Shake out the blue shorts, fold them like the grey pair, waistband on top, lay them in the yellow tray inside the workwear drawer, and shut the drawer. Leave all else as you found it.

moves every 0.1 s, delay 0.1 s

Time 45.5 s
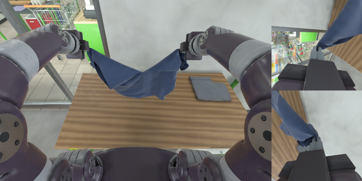C552 R554579371501562578501422562004e546533258 L444579372501562579499579438005e452534258 E500552

hold
hold
hold
hold
hold
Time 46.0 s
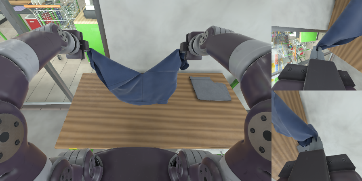C552 R554579371501562578501422562004e546533258 L444579372501562579499579438005e452534258 E500552

hold
hold
hold
hold
hold
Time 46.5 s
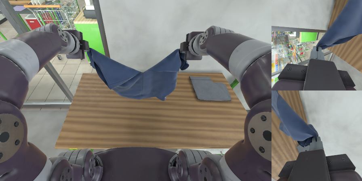C552 R554579371501562578501422562004e546533258 L444579372501562579499579438005e452534258 E500552

hold
hold
hold
hold
hold
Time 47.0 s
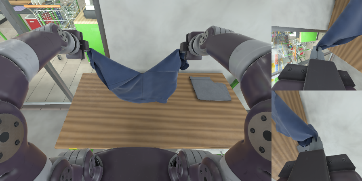C552 R554579371501562578501422562004e546533258 L444579372501562579499579438005e452534258 E500552

hold
hold
hold
hold
hold
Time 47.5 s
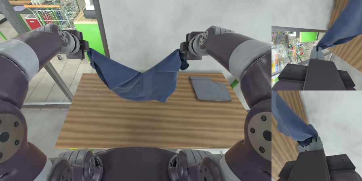C552 R554579371501562578501422562004e546533258 L444579372501562579499579438005e452534258 E500552

hold
hold
hold
hold
hold
